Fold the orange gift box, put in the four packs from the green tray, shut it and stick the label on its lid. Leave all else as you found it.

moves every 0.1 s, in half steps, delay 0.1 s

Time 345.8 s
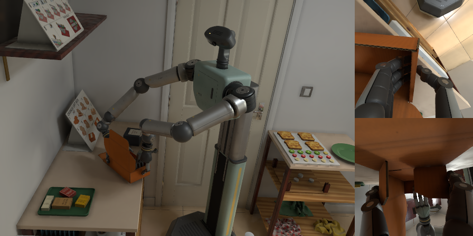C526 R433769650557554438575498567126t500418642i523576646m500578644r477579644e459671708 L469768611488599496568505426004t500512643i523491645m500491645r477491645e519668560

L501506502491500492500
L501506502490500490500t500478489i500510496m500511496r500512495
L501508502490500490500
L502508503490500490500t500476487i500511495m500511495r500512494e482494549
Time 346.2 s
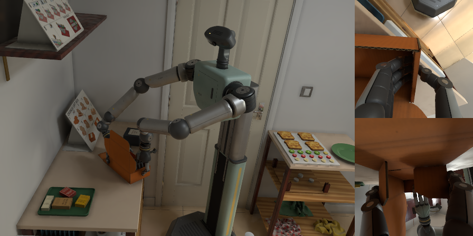C526 R433769650557554438575499567126t500418642i523576646m500578644r477579644e459671708 L469769611495599489567495426003t500513644i523491645m500491645r477492645e516668568

L504510502490500490500e482492552
L504514502490500490500e484494552
L504514502491500492500e488498547
L504514499t500473485r500510497
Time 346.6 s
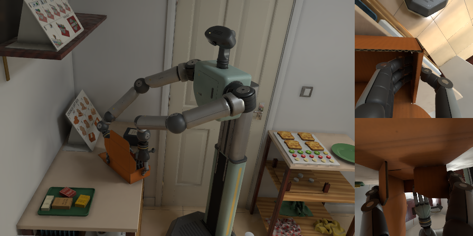C526 R433769650556554438575499567126t500418642i523576646m500578644r477578644e459671707 L469769611501598482567486427003t500513644i523492644m500492644r477493644e512665577

hold
hold
L504510499t500484493i500506498m500506498r500506498
L504506499t500499500i500501500m500501500r500501500e498496507
Rt500506502i500496501 Lt500501500i500499500m500499500r500500499e498496507
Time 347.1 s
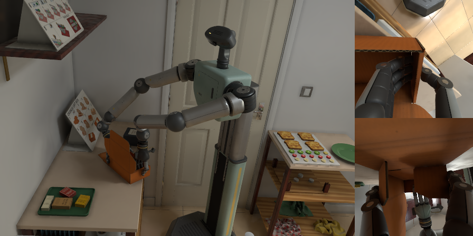C526 R433769650556554438575498567126t500418642i523576646m500578644r477578644e459671707 L469769611501598481567485427005t500514644i523491644m500492644r477493644e512664578

Lr500499500
Lt500500499i500499500m500499500r500499500
Rt500505503i500495502m500496502r500497502 L506502498i500499500m500499500r500498500
Rt500506503i500494502r500496502 L506500498t500502499i500497500m500497500r500496500
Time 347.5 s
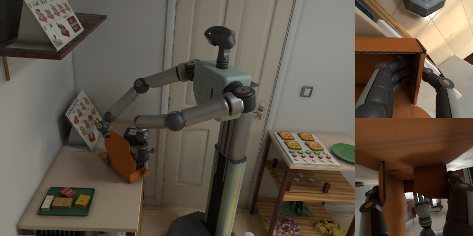C526 R433769650557554438575498567126t500419641i523575646m500578644r477579644e459671707 L469770611502598481567485427008t500516644i523490644m500490644r477491644e512664578

Li500496500m500496500
Rt500509504m500495502r500495502
Lt500501500r500499500
Rt500510505i500493503m500494503r500495503 L505498496t500499500
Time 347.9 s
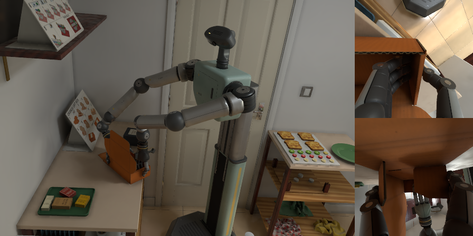C526 R433769650557554438574498567126t500419642i523575646m500577645r477578644e459671707 L469770611502598481567485427014t500518644i523486644m500487644r477488644e512664578

L506498495r500501500
Rt500512505i500492503r500494502 Lm500501500
Rt500513506m500493503r500492503 Li500501499
Rt500514506i500491503m500492503 Li500502499
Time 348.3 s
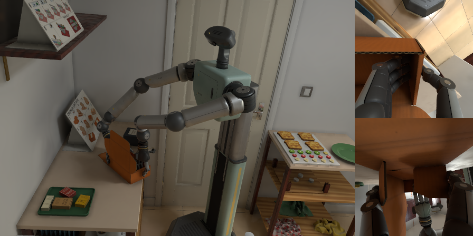C526 R433769649557554438574498567126t500419642i523575646m500577645r477577645e459671707 L470770611502598481567485427013t500517643i523485644m500486645r477487644e512664577

Rt500515506i500490503 Lm500502499r500502499
Rt500507503i500495501m500496501r500497501 Li500502500
Rt500501500i500501500m500501500r500501500 Li500503500m500502499
R502498499t500499500i500501500m500501500
Rt500499500i500501500m500501500r500501500 Lm500502499
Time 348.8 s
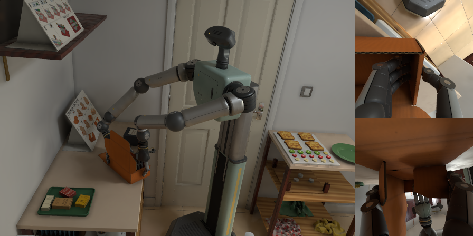C526 R433769649557554438575498567126t500419641i523576646m500578644r477579644e459671707 L469770611502598481567485427012t500517643i523486644m500487644r477488644e512664577

Rt500499500m500501500r500500499 Lr500502499
Rt500500499i500501499m500501499 Li500502499m500502500r500501500
Rt500500499m500501499r500500499
Ri500501499 Li500502499r500500501
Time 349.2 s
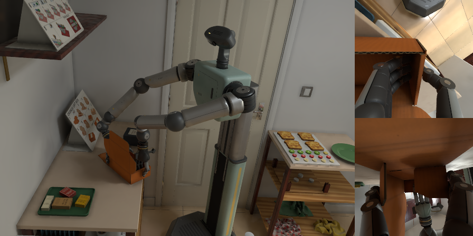C526 R433769649557554438574498567126t500417641i523577645m500580644r477580643e459671707 L470770611502598481567485427011t500517644i523487644m500488644r477489644e512664577

hold
hold
Rt500503502i500499501m500496502
Rt500509505i500496502m500493503r500497502 Li500502500r500500499
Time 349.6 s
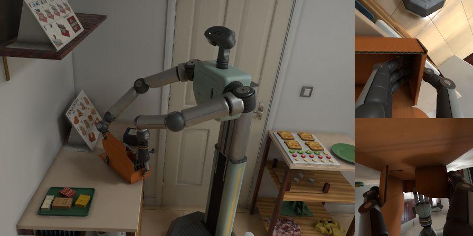C526 R433769649557554438574498567126t500416640i523578644m500581643r477581642e459671707 L470770611502598481567485427012t500517644i523487644m500488644r477488645e512664577

Rt500515507i500492503m500490504r500493503
Rt500515507i500492503
R504498499t500510504i500494502m500493503r500495502
Rt500505502i500496502m500495502r500498501 Lt500499500
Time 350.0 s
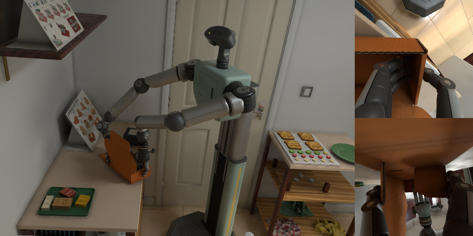C526 R433769650556554438575499567126t500422643i523575646m500577645r477578644e459671707 L470770611502598481567485427012t500518644i523488644m500488644r477489644e512664577

Rt500502501i500497501m500496502r500499501 Li500501499
Rt500500501i500498501m500497501r500500501 L503498498502500509500
Rt500499500i500499501m500498501 L505496496504502525500
L506494495507504535500t500498499m500500501
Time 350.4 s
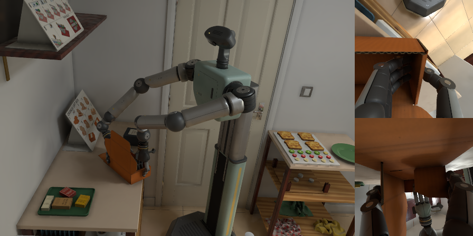C526 R433769650557554438574499567126t500419642i523575646m500577645r477579644e459671707 L469770611497598482567489427012t500518644i523488644m500488644r477488644e513664572

Ri500499500m500499500r500499500 L508494494507506540500m500500501
Rt500501500 L509494496507506540500t500497499m500500499
Rm500500501r500500499 L510494497509504538500m500501499
Rt500501500m500500501 L508496497507504530500t500502501i500495502m500497501r500497503e522498456
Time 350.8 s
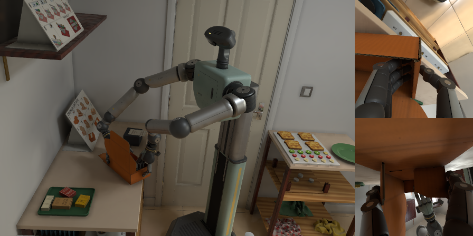C526 R433769649557554438575498567126t500418642i523575646m500577645r477579644e459671707 L470769610469594487564511424013t500518644i523487644m500488645r477488644e519665557

Ri500500501 L508496497504502515500m500496502r500499503
Rt500501500i500501500 L505496496i500496502
L505500496i500498501r500503501
L505500496t500496499i500501500m500502500r500502500
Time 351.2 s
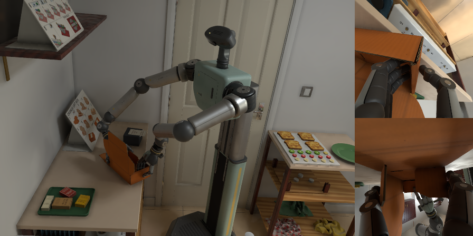C526 R433769649557554438574498567126t500418641i523575646m500579645r477580643e459672707 L471768610459591490562520424018t500520645i523482646m500484646r477486647e520664554

Rt500501501 Lt500486495i500507498m500507498r500507497
Lt500476489i500512495m500512495r500512494
Rr500499501 Lt500475487i500513495m500514494r500514493
Lt500479489i500510496r500514494
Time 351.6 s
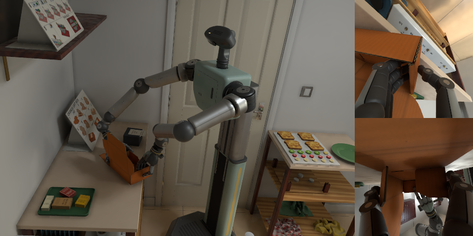C526 R433769650557554438574498567126t500417641i523576646m500579645r477580642e459672707 L471769609459591490562519424005t500512642i523489644m500489645r477489645e521664554

Lt500482491i500507498m500510497r500514494
hold
R509498496
R514496492 Lr500514495
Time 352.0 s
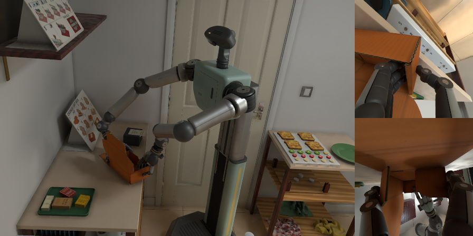C526 R433769650557554438574498567126t500417641i523576646m500579645r477581643e459671707 L471769609459591490562519424004t500512642i523490644m500490645r477490645e521664554

R516496491t500508504i500496502m500495502r500495503
Rt500519508i500490504m500490504r500489505
R511498494t500532510i500484505m500484505r500484506
Rt500535510i500483504m500483505r500483505
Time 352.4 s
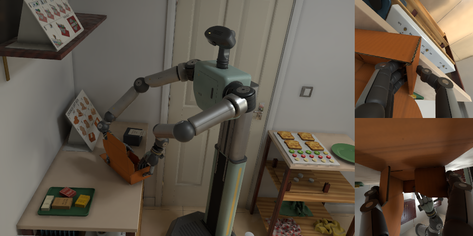C526 R434769649556554438575498566126t500420642i523573647m500576646r477577644e458670708 L472769609460591490562519423004t500512643i523491644m500491645r477491646e521664554

Rt500533509i500482504m500482505r500484505
Ri500482504m500482505r500485505
Rt500529508i500484504m500484505r500487505
R510500493500498500500t500523507i500488504m500487504r500490504
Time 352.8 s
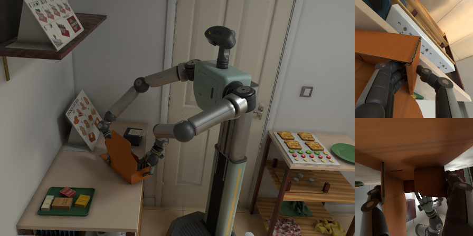C526 R434769649556555438575499566126t500422643i523571647m500575646r477575645e458670708 L472769609460591490562519423004t500512643i523491644m500491645r477491646e521664554

Rt500517506i500491503m500491503r500493503
Rt500512504i500494502m500494502r500496502 Li500507497m500508497r500512495
Rt500508504i500495502m500496502r500497502
Rt500506503i500496502m500497502r500498502
hold
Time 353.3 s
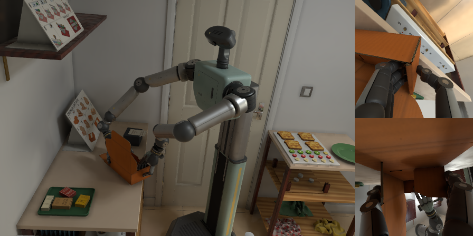C526 R434769649556555438575499566126t500420643i523572647m500576646r477577645e458670708 L472769609460591490562519424004t500512643i523491644m500491645r477491646e521664554

Rt500508504i500495502m500496502r500495502
Rt500510504i500494502m500495502r500494502
Rt500505502i500497501m500498501r500497501
Rt500500499i500501500m500501500r500501500
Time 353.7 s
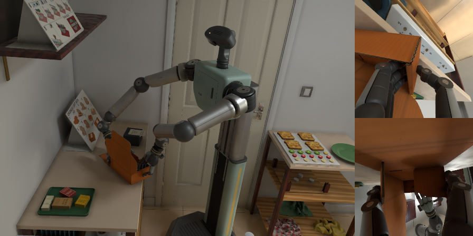C526 R434769649556555438575499567126t500420643i523572647m500576646r477577645e458670708 L472769609460591490562519424004t500512643i523491644m500491645r477491646e521664554

Rt500499500r500502500
Rt500499499i500501499m500501499r500502499
Ri500500499
Rt500500499i500501499m500501499r500501499 Li500508496
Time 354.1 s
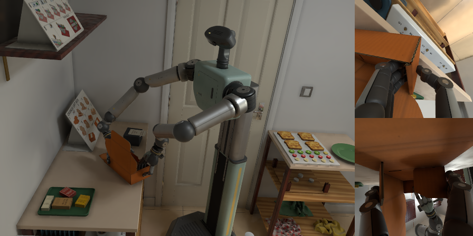C526 R434769649557555438574498567126t500417641i523574647m500578645r477580644e458670708 L471769609459591490562519424004t500512643i523491644m500491645r477491646e521664554

Rt500496497i500506496m500506496r500505496
Rt500493496i500511494m500508495r500507495
Rt500490493i500513492m500510493r500509493
Rt500488491i500513491m500511492r500510493
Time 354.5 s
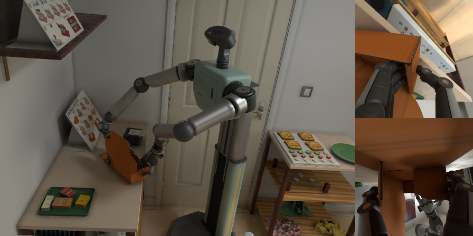C526 R434769648557554438574499567126t500413638i523581642m500583642r477585640e458670708 L471769609459591490562519424004t500512643i523491644m500491645r477491646e521664554

Rt500487489i500511492m500510493r500509494 Lt500480491i500510496m500510496r500514494
Rt500489490i500507495
Rr500503498
Rt500501501
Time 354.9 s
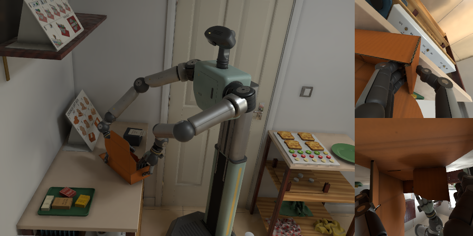C526 R434769648557554438574499567126t500400627i523593634m500593634r477594634e458670708 L471769609459591490562519424004t500512643i523490644m500490645r477490646e521664554

R500492503t500504504 L510492493
R496484508t500505505 L521484481
R493480510 L533484467t500481490i500511494
R491480512 L543490454
